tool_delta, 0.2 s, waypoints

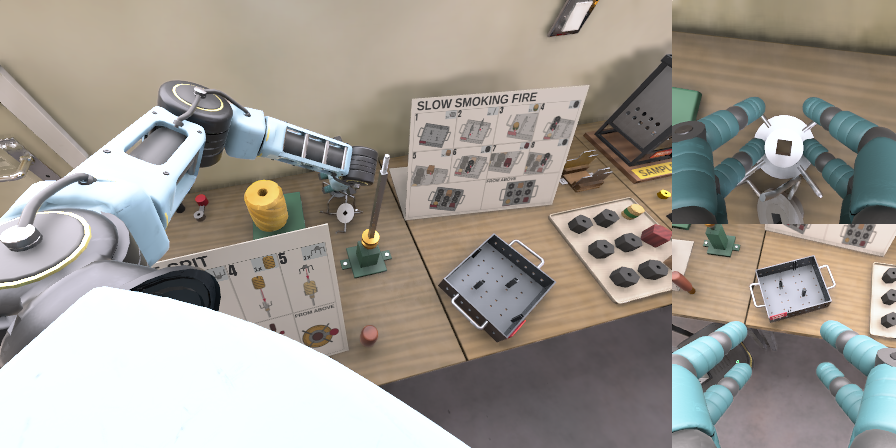R 457 298 1, -25 77 59, 92 0 39, 53, tips 19 -35 131, 19 34 131, -19 35 131, -19 -35 131. L 3 601 529, -21 81 55, 94 1 34, 26, tips 19 21 131, 19 -21 131, -19 -22 131, -19 22 131. Base. Head 32 57. Camera 675, 0 84 54, 100 0 0

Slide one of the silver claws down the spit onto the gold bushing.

R500500500500500500501t500500500i500500500m500500501r500500501 L500500500500500500495t500498499i500504499m500505499r500495499 B500500500 E499499
